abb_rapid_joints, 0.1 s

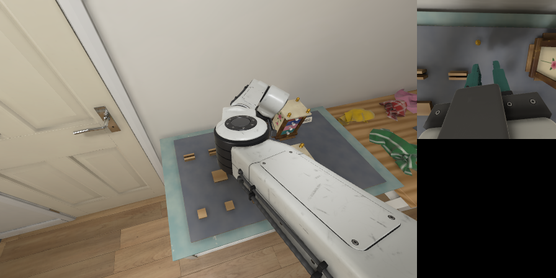R joints -18 68 95 57 -61 -62 -58, 949 -156 103, 29 0 -96, 20 -98 6, 26. Torso joints 597. Base. Camera 514 176 680, 58 -15 -80, -26 -97 0
MoveAbsJ [-17.9,68.5,94.6,56.6,-61.2,-62.4,-58.2], vmax, fine, tool0;
g_MoveTo 26.0;
Set_torso [596.6];
Set_base [0.0,0.0,0.0];

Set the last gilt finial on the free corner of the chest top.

MoveAbsJ [-15.1,66.1,93.8,46.0,-60.2,-54.3,-43.3], vmax, fine, tool0;
Set_base [0.1,0.1,0.0];
